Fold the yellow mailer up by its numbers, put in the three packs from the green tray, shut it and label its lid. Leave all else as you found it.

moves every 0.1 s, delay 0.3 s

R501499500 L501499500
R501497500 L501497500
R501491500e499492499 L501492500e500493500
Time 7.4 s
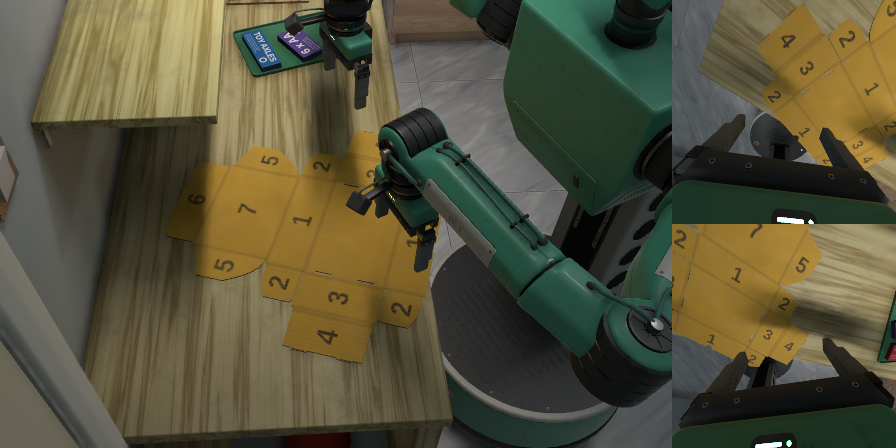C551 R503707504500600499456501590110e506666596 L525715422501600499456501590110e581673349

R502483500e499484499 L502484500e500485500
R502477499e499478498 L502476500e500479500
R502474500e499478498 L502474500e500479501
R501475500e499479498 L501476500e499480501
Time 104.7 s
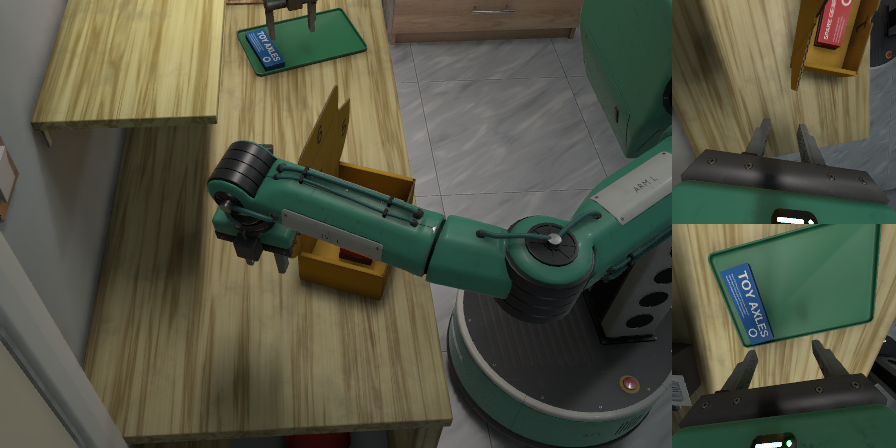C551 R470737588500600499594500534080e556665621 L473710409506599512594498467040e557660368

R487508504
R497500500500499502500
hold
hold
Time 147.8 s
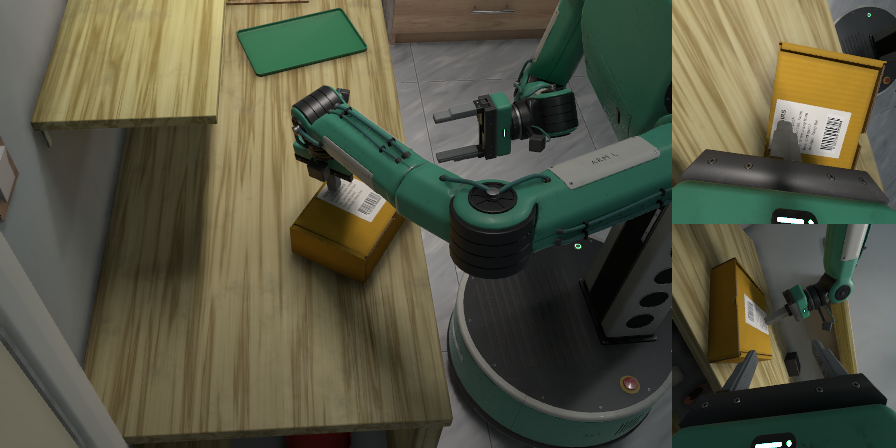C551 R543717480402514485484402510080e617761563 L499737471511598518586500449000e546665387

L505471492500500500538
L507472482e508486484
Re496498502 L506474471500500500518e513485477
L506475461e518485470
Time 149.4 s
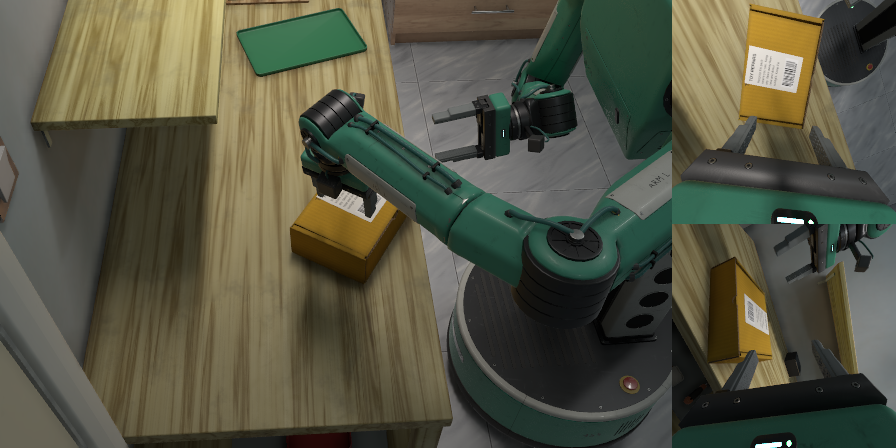C551 R543718480402515485484402510080e616761563 L504714442511598519586500449078e561654364

hold
hold
hold
hold
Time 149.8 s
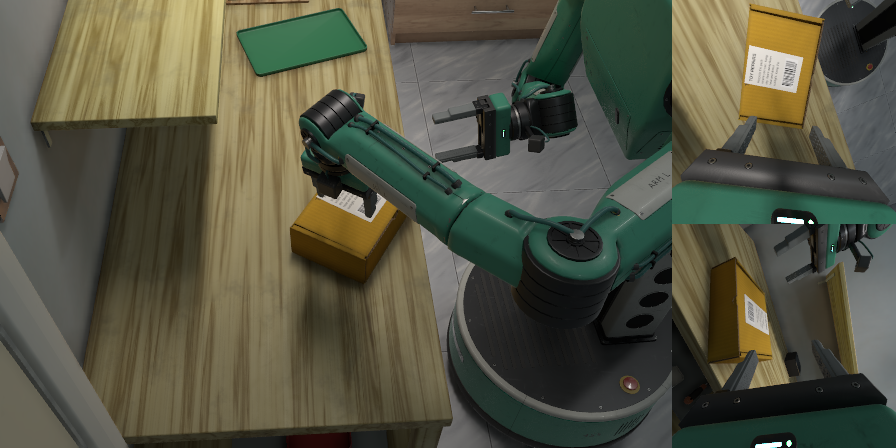C551 R543718480402515485484402510080e616761563 L504715442511598519586500449078e561654364

hold
hold
hold
hold
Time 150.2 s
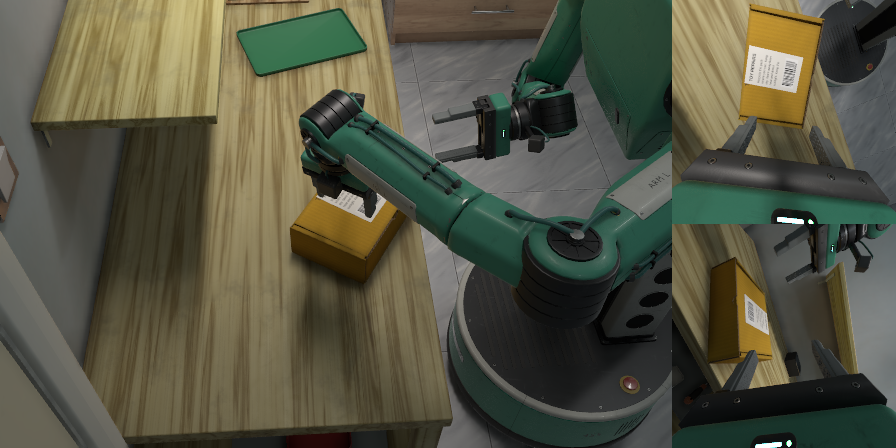C551 R543718480402515485484402510080e616761563 L504715442511598519586500449078e561654364

done
